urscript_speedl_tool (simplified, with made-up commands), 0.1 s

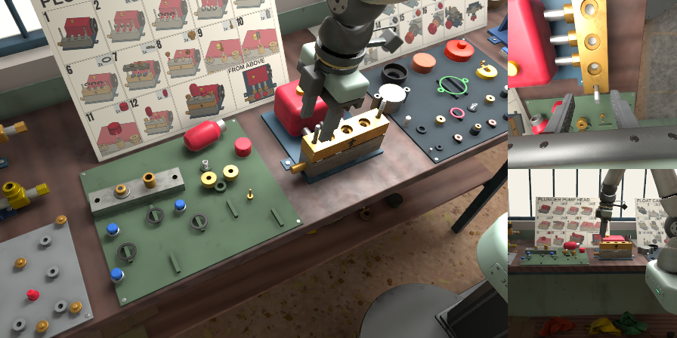R 110 499 467, -10 99 -5, 45 0 -89, 48. Camera 621, 1 80 60, 100 -1 0

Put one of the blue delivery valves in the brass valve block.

speedl(in_tool([-0.222, -0.019, 0.058, 0.00, 0.15, 0.00]), a=5)
rq_move(144)
